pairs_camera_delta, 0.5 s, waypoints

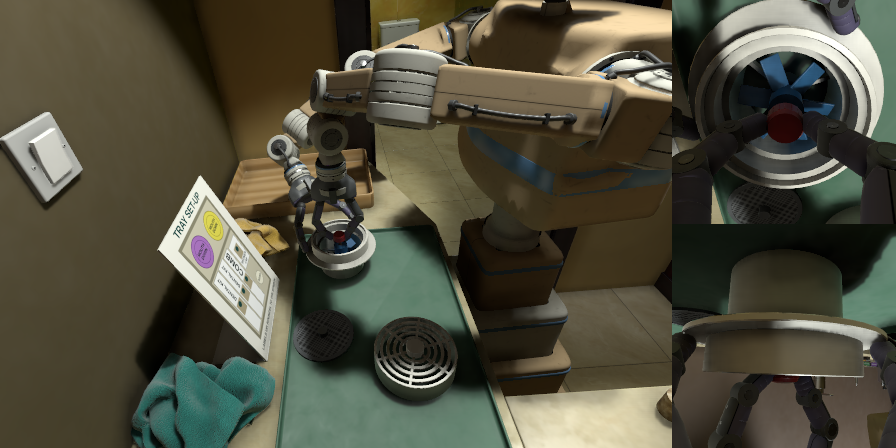R -12 22 847, 49 84 -20, 83 -39 39, 124, tips 0 -71 146, 0 70 147. L 6 21 810, 9 80 59, 100 -7 -6, 20, tips 0 19 145, 0 -17 146. Base. Camera 597, -10 -79 -60

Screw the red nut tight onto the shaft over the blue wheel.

R: position x=+0 y=+1 z=+2 rotation rx=+0.1 ry=+0.1 rz=+0.1 grip=-1 thumb thumb_x=+0 thumb_y=+0 thumb_z=+0 index index_x=+0 index_y=-1 index_z=+1 | L: position x=+2 y=+9 z=+8 rotation rx=+1.2 ry=+9.6 rz=+7.2 grip=-15 thumb thumb_x=+0 thumb_y=-15 thumb_z=-6 index index_x=+0 index_y=+22 index_z=-10 | base forward=+0 left=+0 turn_left=+0.0
